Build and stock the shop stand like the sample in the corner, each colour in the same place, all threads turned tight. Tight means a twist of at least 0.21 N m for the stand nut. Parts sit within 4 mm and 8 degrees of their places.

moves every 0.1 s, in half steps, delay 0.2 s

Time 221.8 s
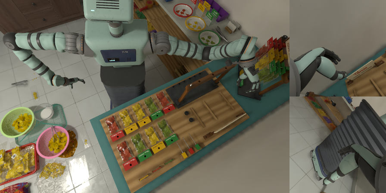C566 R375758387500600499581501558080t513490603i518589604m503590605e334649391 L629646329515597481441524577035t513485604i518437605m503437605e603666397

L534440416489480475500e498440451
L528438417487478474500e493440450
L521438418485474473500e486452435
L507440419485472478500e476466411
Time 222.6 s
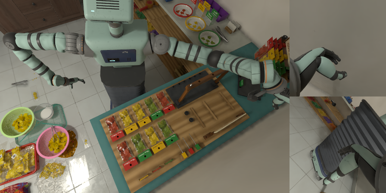C566 R375758387500600499581501558080t513490603i518589604m503590605e334649391 L638621293551584483429553546035t513485604i518437605m503437605e595644364

L412488439491466504500
L408510444491468509500
L412532448491470511500
L421550453490474513500
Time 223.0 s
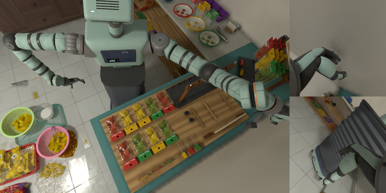C566 R375758387500600499581501558080t513490603i518589604m503590605e334649391 L622617278553584491418554521035t513485604i518437605m503437605e578642342

L428562457490478513500
L435574464490480513500
L443582470491482516500
L450590474491482516500e453534481
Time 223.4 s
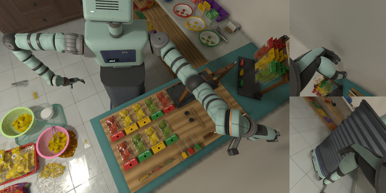C566 R375758387500600499581501558080t513490603i518589604m503590605e334649391 L604629268546588494411547501035t513485604i518437605m503437605e562646330

L454592479489484515500e462538486
L462596486489484515500e468546491
L466600490491484516500e471548495
L471602495491486516500e475550500
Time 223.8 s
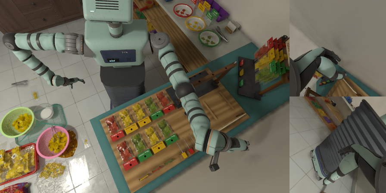C566 R375759387500600499581501558080t513490603i518589604m503590605e334649391 L591653261536593493407534484035t513485604i518437605m503437605e553656327

L478602499489486515500
L484604505489484515500
L486606508491484516500
L490606510491484516500
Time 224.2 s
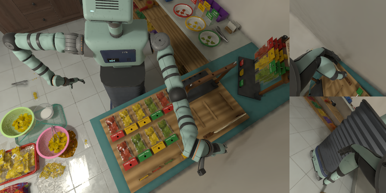C566 R375758387500600499581501558080t513490603i518589604m503590605e334649391 L586674260528596489407524473035t513485604i518437605m503437605e548668328

L493606512491484516500
L496604516491482516500
L495600518489482515500
L497580517490486513500
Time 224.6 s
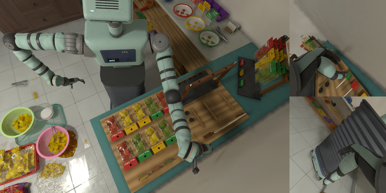C566 R375758387500600499581501558080t513490603i518589604m503590605e334649391 L583698262518597486409511460035t513485604i518437605m503437605e546679331

L499554513494490510500
L500526509
hold
hold
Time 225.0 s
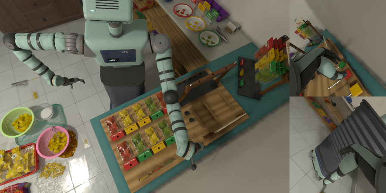C566 R375758387500600499581501558080t513490603i518589604m503590605e334649391 L582714264511598482413501451035t513485604i518437605m503437605e545685334

hold
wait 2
L503496502
L505496503
hold
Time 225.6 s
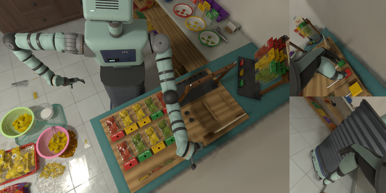C566 R375758387500600499581501558080t513490603i518589604m503590605e334649391 L582714264511598482413501451035t513485604i518437605m503437605e546685334

hold
hold
L498518503
L497538505499498502500
L497544505
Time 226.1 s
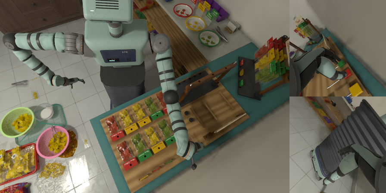C566 R375758387500600499581501558080t513490603i518589604m503590605e334649391 L583715264511598482413500451035t513485604i518437605m503437605e546686334

L500544504t500497500i499502500m500503500
L501538503t500495500i499505500m500505500
L501526503t500495500m500505500
L501512503t500496500i500504500m500505500
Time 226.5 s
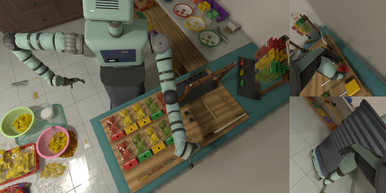C566 R375758387500600499581501558080t513490603i518589604m503590605e334649391 L582725265510598482414500450033t513483604i518437605m503438605e546687335

Lt500496500i500504500m500505500
Lt500496500i500504500m500505500
Lt500496500i500504500m500505500
Lt500498500i500504500m500505500
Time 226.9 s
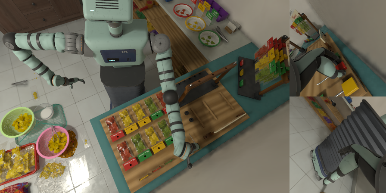C566 R375758387500600499581501558080t513490603i518589604m503590605e334649391 L582728265511598482413500450022t513478604i517443605m503444605e546688335

Lt499500500i500501500m500501500
Lt500495498i500502499m500501499
Lt500492498i500503499m500501499
L501496503
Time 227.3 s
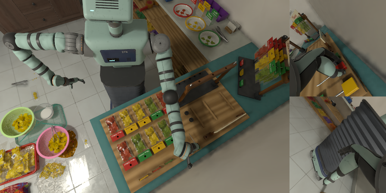C566 R375759387500600499581501558080t513490603i518589604m503590605e334649391 L582728265511598482413500450020t513478605i517446605m503446605e546688335

L501478503i500504499m500503499
L501452503
L502424501500502500500t500496499i500503499m500502499
L504404497501504498500
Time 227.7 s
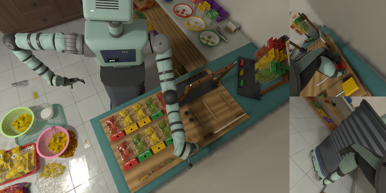C566 R375758387500600499581501558080t513490603i518589604m503590605e334649391 L582725265510598482413500450018t513476604i518445605m503445605e545687335

L509394491499510497500t501495499
L514392487498514495500t501494499m500503500
L519392487498516495500t501495499m500502500
L519390490500518496500t500496499
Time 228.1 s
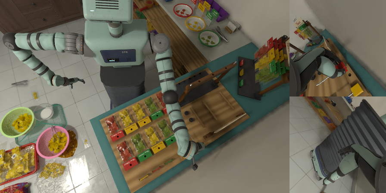C566 R375758387500600499581501558080t513490603i518589604m503590605e334649391 L583701262511597480410501456019t513477604i518445605m503445605e545681331

L519390495498518495500
L522390498498516495500
L522392501498518495500e525448491
L525392505497518494500e530448496
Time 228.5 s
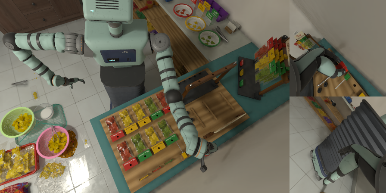C566 R375758387500600499581501558080t513490603i518589604m503590605e334649391 L587680260512597478406504467019t513477604i518445605m503446605e548670328

L530394508495518493500
L531394510494518494500
L535396515494518494500
L539398520493520492500
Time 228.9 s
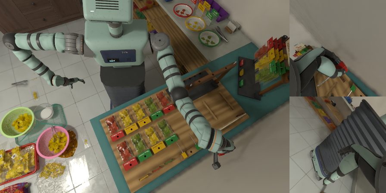C566 R375758387500600499581501558080t513490603i518589604m503590605e334649391 L593656261513596474402508480019t513477604i518445605m503446605e554658328

L544402527491522491500
L549404532491522491500e547458522
L550408537490520490500e552460527
L554412542488522489500
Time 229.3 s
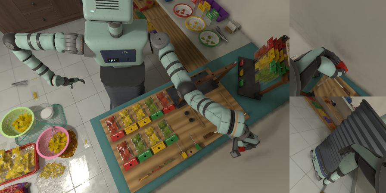C566 R375759387500600499581501558080t513490603i518589604m503590605e334649391 L602634265514593467401514495019t513477604i518445605m503446605e562648331

L559416547485522485500
L563420551484522484500
L565428555484522484500
L567432556483522481500
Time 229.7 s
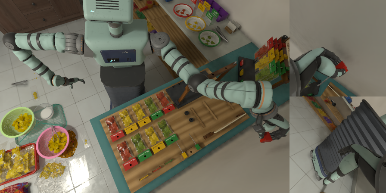C566 R375758387500600499581501558080t513490603i518589604m503590605e334649391 L614615274517588456403524510019t513477604i518445605m503446605e574642339

L571438558481520480500
L573442562479520479500
L575446563479518477500e553504569
L575450563477516476500e549506571
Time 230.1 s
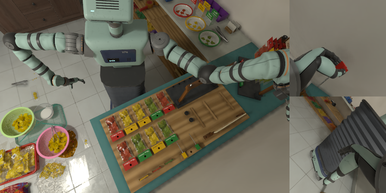C566 R375758387500600499581501558080t513490603i518589604m503590605e334649391 L629601285521579442410539521019t513477604i518445605m503446605e586640351

L575456563475514475500t500495499m501503499
L576458561473510474500t500494499
L574462555472506473500t500493499
L571468549471502474500
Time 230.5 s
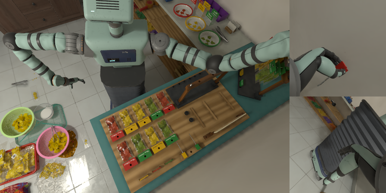C566 R375758387500600499581501558080t513490603i518589604m503590605e334649391 L649589300527560425424561522019t513477604i518446605m504446605e596641365

L570474544471498474500i500504500
L565480539473494475500i500504499
L560484536471488479500
L555486533470484481500
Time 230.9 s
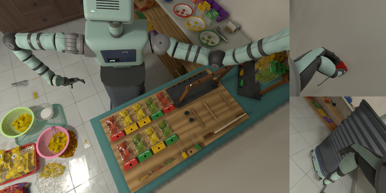C566 R375758387500600499581501558080t513490603i518589604m503590605e334649391 L663583308536540416436576509018t513477605i518445605m504446605e599644373

L551492528470480483500
L548494525472478489500
L542496523473474494500
L536498522476470498500
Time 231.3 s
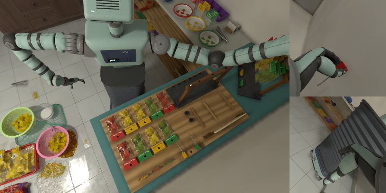C566 R375758387500600499581501558080t513490603i518589604m503590605e334649391 L676581315550516415448584484018t513477605i518446605m504446605e599648373

L525500521479468504500
L517504519483468514500
L505508519490470522500
L493512521494474527500
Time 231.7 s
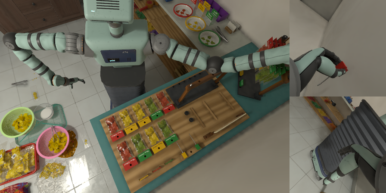C566 R375758387500600499581501558080t513490603i518589604m503590605e334649391 L684581320568503427453579460018t513477605i518446605m504446605e593648360

L485516526497476530500
L481520530500478532500
L472526533504480534500e452476450
L466532536505482537500e454478456
